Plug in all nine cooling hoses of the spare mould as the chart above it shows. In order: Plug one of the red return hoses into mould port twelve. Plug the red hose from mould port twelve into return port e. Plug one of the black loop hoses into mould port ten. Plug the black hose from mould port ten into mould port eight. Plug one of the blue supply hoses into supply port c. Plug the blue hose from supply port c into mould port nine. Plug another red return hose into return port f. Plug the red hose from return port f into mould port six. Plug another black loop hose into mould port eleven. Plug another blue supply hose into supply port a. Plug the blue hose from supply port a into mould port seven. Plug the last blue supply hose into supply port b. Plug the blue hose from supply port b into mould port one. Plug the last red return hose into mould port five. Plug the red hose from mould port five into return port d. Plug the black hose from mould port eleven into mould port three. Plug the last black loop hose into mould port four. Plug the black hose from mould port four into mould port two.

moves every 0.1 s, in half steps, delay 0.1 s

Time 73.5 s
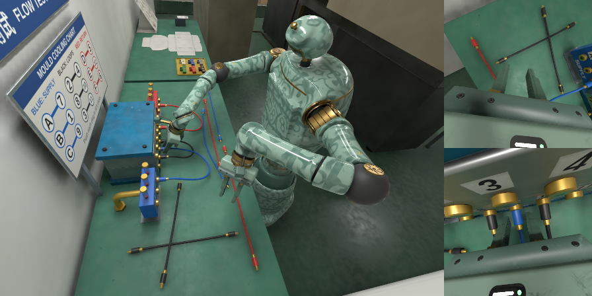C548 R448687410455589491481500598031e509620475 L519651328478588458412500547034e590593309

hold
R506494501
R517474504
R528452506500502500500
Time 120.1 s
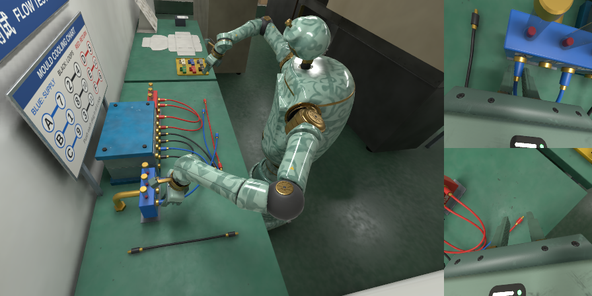C548 R491650533458588520544501590034e570592565 L464678335457590492481500598017e547608306

L497500499
L503500501
hold
hold
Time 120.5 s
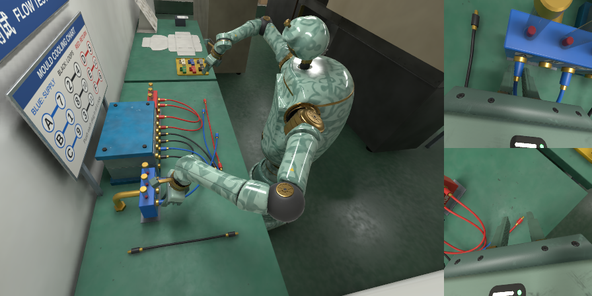C548 R490651533458588520544500590034e570592565 L464678335455589491481500598017e548609305

hold
R510500494500510500500 L501500502500500500514
R521500485500520500500
R532498475500530500500 L500498500
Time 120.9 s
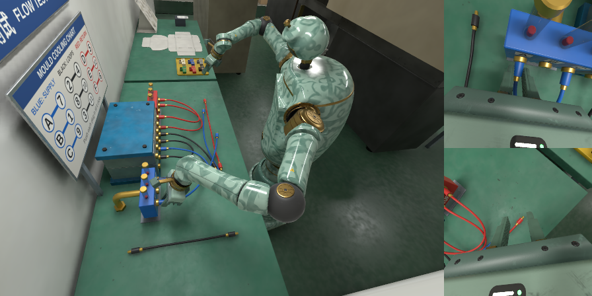C548 R491651532459588521546500589034e569592565 L464678336455589491481500598028e549609305

R539500471500536500500 L499498498
R542500469500540500500
R542500469500542500500 L503494501
R542500469500540500500 L517474504
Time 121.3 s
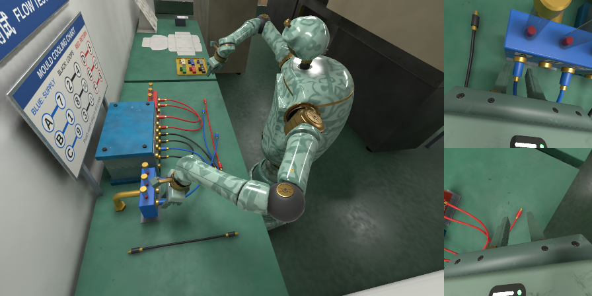C548 R498651526465588531567501575034e565589562 L464678335455589491481500598031e548609305

R542500469502540499500 L530454510500500500503
R544500468501540497500 L539444532500494500500
R544500468499540498500 L540446557500484500500
R540500470500538500500 L540456579499478498500
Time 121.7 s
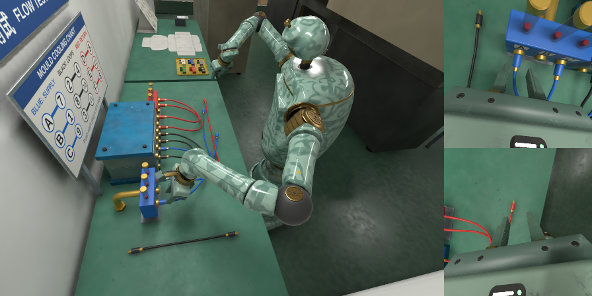C548 R507651520475588540586500552034e558585557 L469670339454589491479500598034e552609303

R540500470500538500500 L539464593499474498500e442464529
R542500469499540498500 L539468601500472500500e429456544
R542500469499540498500 L538468603500470500500e421450554
R542502469499540498500 L537470602499470498500
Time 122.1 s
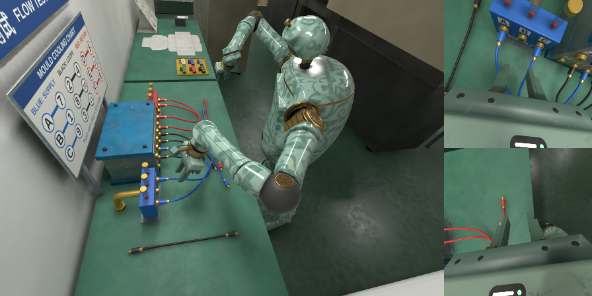C548 R516651513488588545597501525034e552584551 L477662357456588482462500593034e543602309

R539500469500538500500 L540470602499470498500
R534500474500532500500 L540468602500472500500
R528500480500526500500 L539468601500472500500
R517500489499514498500 L534474585502476499500
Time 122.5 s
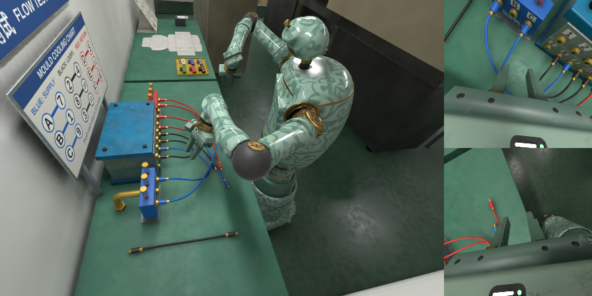C548 R523651507500588547600501498034e547585547 L484655378461588473443500582034e525592325

R507498496499506498500 L525480567502482499500
L515490535500490500500
L506496513
hold
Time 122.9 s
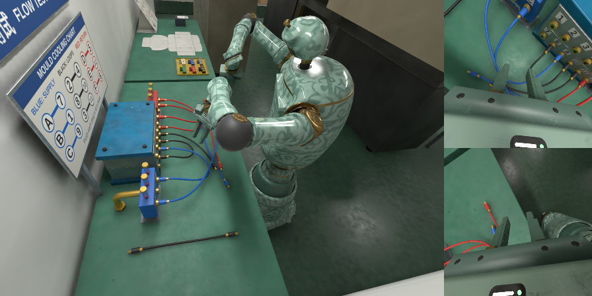C548 R525651506504588547600500491034e546586546 L489651392465588468433500574034e517587339

hold
R500500500
hold
L500500500
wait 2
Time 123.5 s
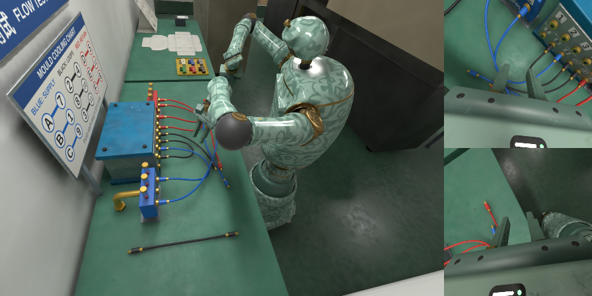C548 R525651505504588546600500491034e546586546 L489651392465588468433500574034e516587339

hold
B500500503
B500500513
B500500527
B500500542
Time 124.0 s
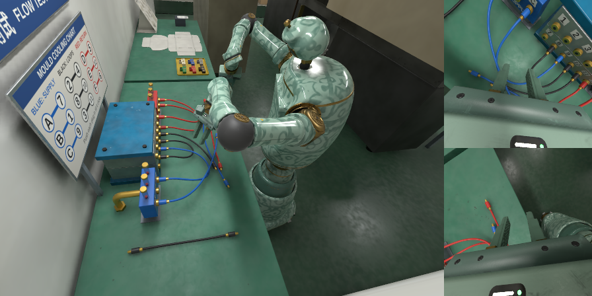C548 R524651504503589546600500494034e544586545 L490651389466588467431500572034e518587338

B500499554
B500499564
B500499571
B501499574
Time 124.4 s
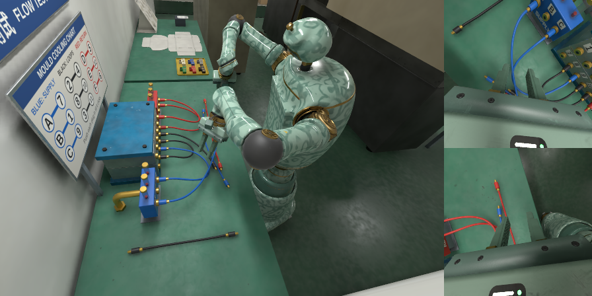C548 R513651489495588546599500510034e528586534 L499651371471588462420500560034e533587326

B501499576
B500500572
B500500565
B500500555
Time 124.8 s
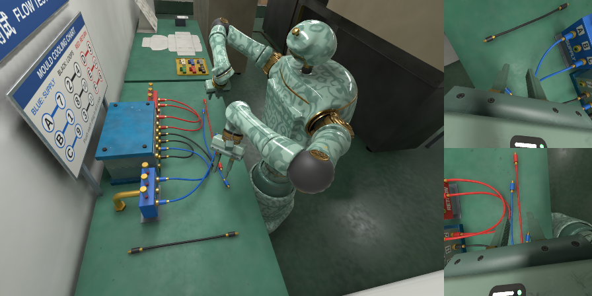C548 R503651467485588544595500531034e508586515 L515651349480588457409500542034e558587312

B500499544
B500499530
B500500514
hold
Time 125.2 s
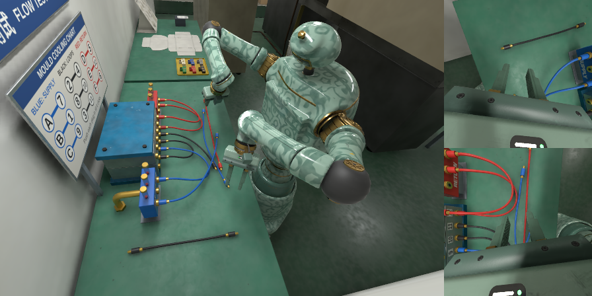C548 R500651455480588542591500542034e498586501 L525651339485588455405500531034e574587307

hold
hold
R510524496500510500500
R518552491500520500500
R526576489500530500500
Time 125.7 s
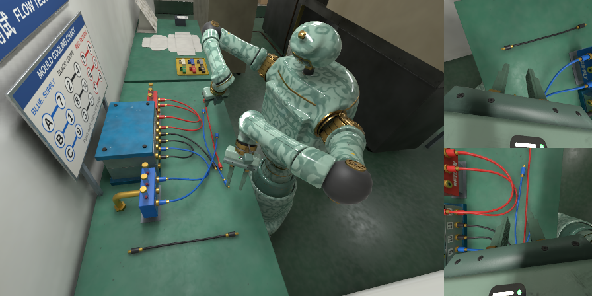C548 R501652455481588543592500540034e497587500 L525651339485588455405500531034e575587306

R529592487500536500500
R533600484500540500500
R533596484500538500500
R528582488498532501500
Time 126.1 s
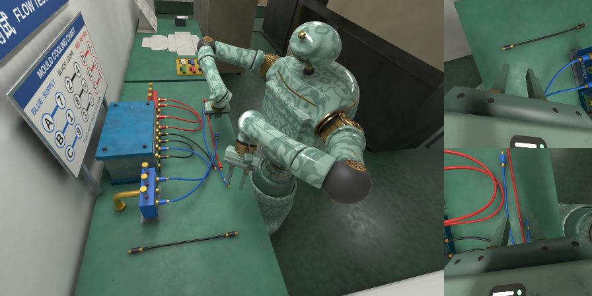C548 R507671452493588547599500516034e493602493 L525651339485588455405500531034e575587306

R522566491497526499500
R513536494497516499500
R506512499
hold
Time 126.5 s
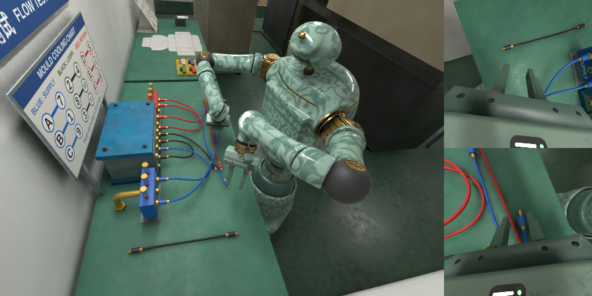C548 R511685450502588547600500497034e492615490 L525651339485588455405500531034e575587306

hold
hold
hold
R499498498
hold
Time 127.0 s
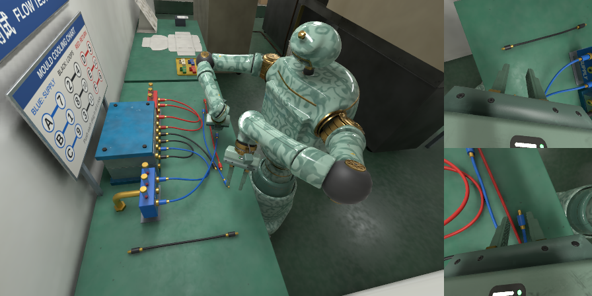C548 R511685450502588547600500497034e492615491 L525651339485588455405500531034e575587306

hold
hold
R504520495500498500495
R506538491e502534485
R506542491
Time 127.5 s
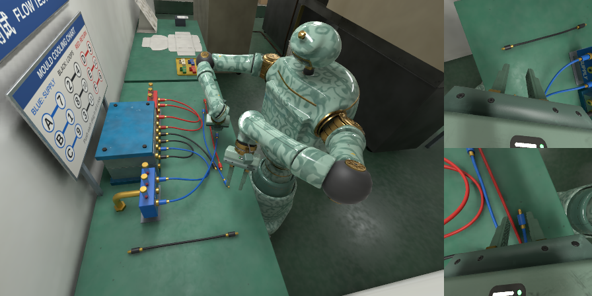C548 R511686449502589547600500497029e492616490 L525651339485588455405500531034e575587306

R506536494501500502500
R505530497
R503524498
R500518500
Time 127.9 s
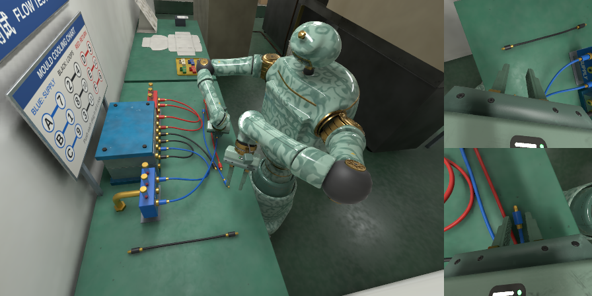C548 R512694448501588548600500497029e492622487 L525651339485588455405500531034e575587306

R501518502
hold
hold
R500506500499498498500
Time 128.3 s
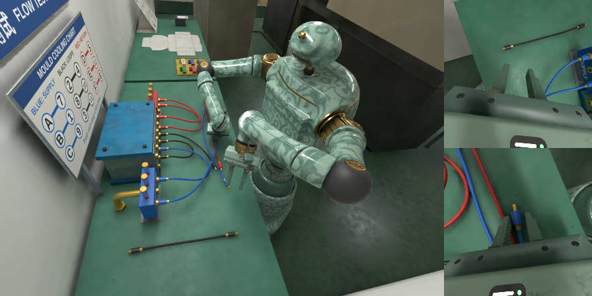C548 R512697448501588548600501497029e493624486 L525651339485588455405500531034e575587306

hold
hold
R503506501499500498471
hold
hold
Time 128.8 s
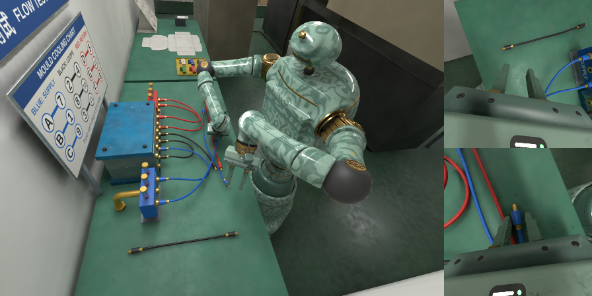C548 R512697448500588548600501498017e493624486 L525651339485588455405500531034e575587306

R500502500
hold
hold
R500486500498490501500
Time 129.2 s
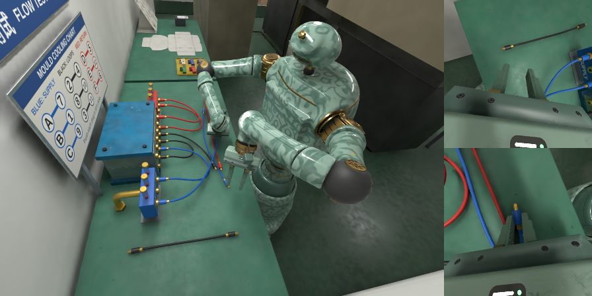C548 R512697448501588548600500498016e493624486 L525651339485588455405500531034e575587306

R498468501498480501500
R494454494500470500500
R489452486502464499500
R479460473500460500500
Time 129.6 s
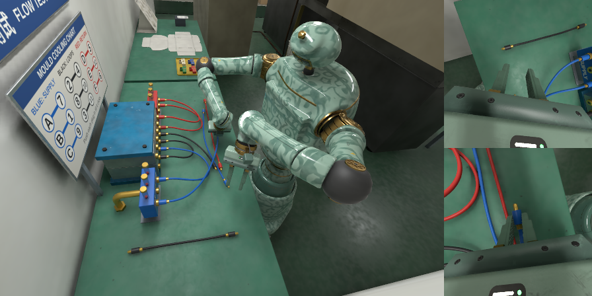C548 R511691447493588546599500514016e492619485 L525651339485588455405500531034e575587306

R471472464500462500500
R464482454500462500500
R458486448501462502500
R457488446499462503500
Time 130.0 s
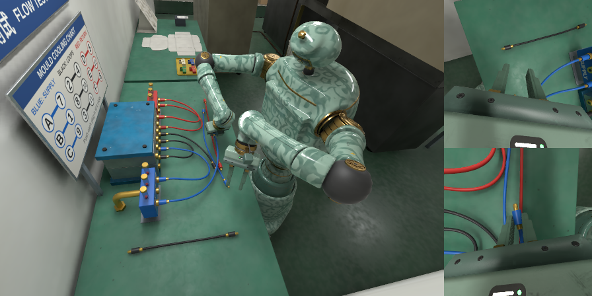C548 R505686439481588543591500541016e492610478 L525651339485588455405500531034e575587306

R457490446498460501500e504484472
R457490446498460501500
R457492446500462500500
R456490445500462500500
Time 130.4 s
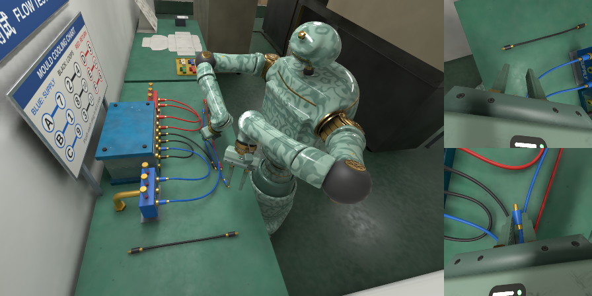C548 R495684428469588536576500565016e493606471 L525651339485588455405500531034e575587306

R456490445498460501500
R458490448498460501500
R458490448498460501500
R457490446498462501500
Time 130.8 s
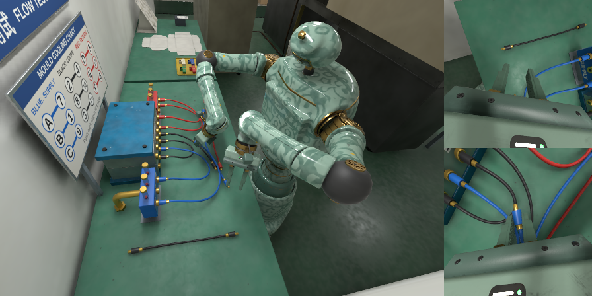C548 R486682416460588526555500584016e494603466 L525651339485588455405500531034e575587306

R457490446498462501500
R457490446498462501500
R457490446498460501500
R459492445500460500500
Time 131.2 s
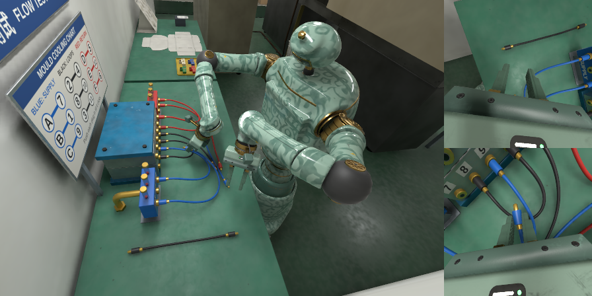C548 R477680405454588514530500596016e495602463 L525651339485588455405500531034e575587306

R460496447499460498500
R461504449497462499500e500520496
R463514452498462501500e499528498
R467524459498464501500
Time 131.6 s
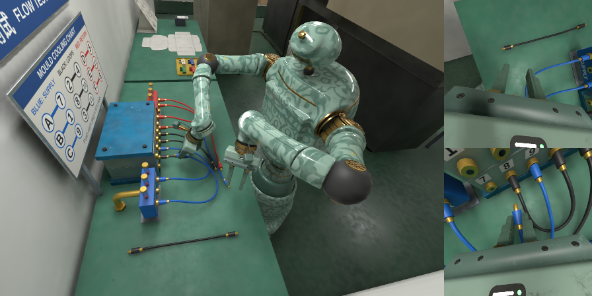C548 R468680394453588500501500600016e495604461 L525651339485588455405500531034e575587306

R473532467498468501500
R472524477498478501500
R472512485498490501500
R481504493
